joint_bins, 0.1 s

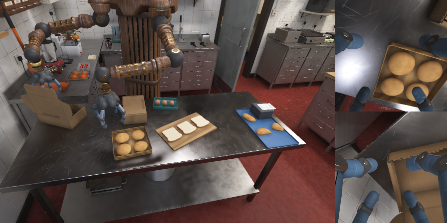R joints 68 80 -99 105 79 -86 6, 618 -407 1030, -6 0 -100, 84 54 -5, 70, tips 0 -45 179, 47 0 179, 0 45 179, -46 0 179. L joints 35 77 -94 89 77 -86 60, 736 139 1031, 0 -1 -100, -100 -9 0, 126, tips 0 73 179, 73 0 179, 0 -73 179, -73 0 179. Torso joints 476. Base. Camera 1481 673 1723, -78 -19 -59, -26 96 4

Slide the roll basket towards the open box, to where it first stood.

126 128 129 124 129 128 121 79 128 130 128 127 128 128 128 127 128 129 128 128 133 127 129 126 126 127 136 180 128 133 128 132 128 128 128 124 128 124 128 128 128 128 128 128
